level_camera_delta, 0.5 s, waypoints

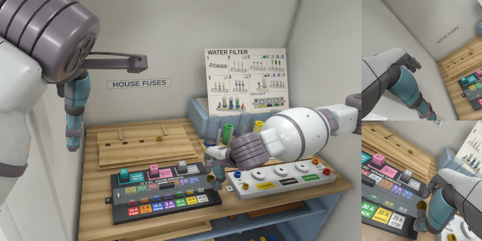R 146 593 608, -5 100 4, -20 -5 98, 19, tips 24 30 133, 25 86 135, 9 54 93. L -191 240 400, -19 96 18, 34 24 -91, 119, tips 22 14 152, 30 -130 154, 6 -130 154. Base. Camera 650, 4 52 85, 100 -7 0

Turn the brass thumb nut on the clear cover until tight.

R501503499500500500493t500505500i500495500m499501500 L500500500 B500500500
